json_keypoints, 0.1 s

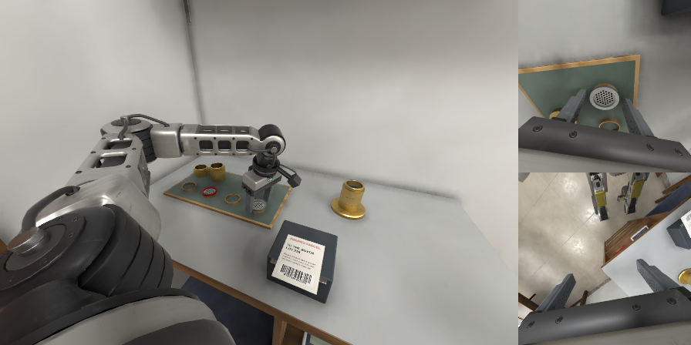R 306 -152 303, 0 0 -100, 0 100 0, 110. L 374 424 34, -2 20 -98, -99 -12 0, 66. Base. Head 52 29. Camera 96 71 388, 54 68 -49, 78 -62 0
{"right": {"points": [305.8, -152.2, 422.5, 305.6, -217.1, 302.5, 305.8, -87.1, 302.6]}, "left": {"points": [376.6, 400.4, 151.7, 331.4, 418.7, 33.9, 416.7, 429.2, 34.2]}, "base": [0.0, 0.0, 0.000], "head": [0.899, 0.512]}

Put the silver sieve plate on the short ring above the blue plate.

{"right": {"points": [305.9, -152.3, 422.5, 305.7, -217.2, 302.4, 305.9, -87.2, 302.6]}, "left": {"points": [376.6, 400.3, 150.5, 342.3, 419.9, 32.7, 405.8, 427.8, 32.9]}, "head": [0.898, 0.512]}
